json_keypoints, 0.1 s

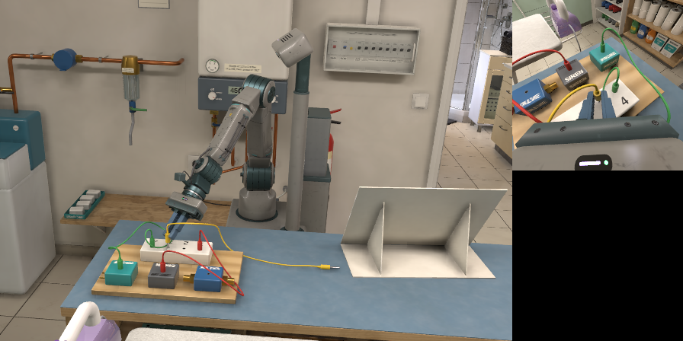R 285 550 957, 39 66 -64, 86 -51 0, 12. Base. Camera -18 1931 1705, 4 -93 -36, -100 -6 4
{"arm": {"points": [238.0, 471.3, 1034.3, 271.1, 558.4, 957.0, 298.9, 541.8, 957.0]}, "base": [0.0, 0.0, 0.000]}

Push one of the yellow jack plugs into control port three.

{"arm": {"points": [237.9, 471.6, 1019.3, 276.4, 555.4, 941.9, 293.6, 545.1, 941.9]}, "base": [-0.1, 0.0, 0.000]}
